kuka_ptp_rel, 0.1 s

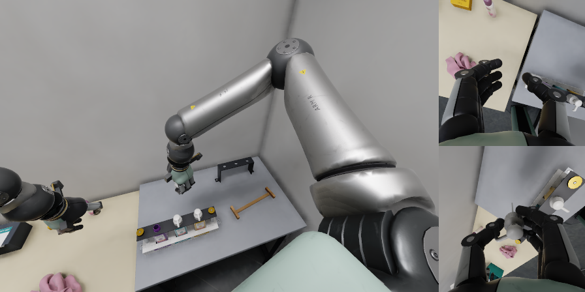R joints 114 27 -125 114 -54 -6 -25, 542 -109 1126, 29 7 -95, -90 -31 -30, 30, tips 0 -21 145, 23 15 145, 0 26 147, -23 16 145. L joints 111 40 -124 112 -57 -12 -111, 579 205 1118, 35 -2 -94, 1 -100 3, 35, tips 0 28 144, 23 -25 147, 0 -25 146, -23 -25 146. Torso joints 926. Base. Camera 129 -43 1660, 64 -39 -66, -52 -86 0

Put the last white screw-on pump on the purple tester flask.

R: PTP_REL {A1 0.55, A2 -2.75, A3 -0.01, A4 -0.88, A5 0.25, A6 2.14, A7 -9.46}
R: GRIP(14.7)
R: SET_ring({ring_x 0.0, ring_y 2.2, ring_z 0.3})
L: GRIP(35.2)
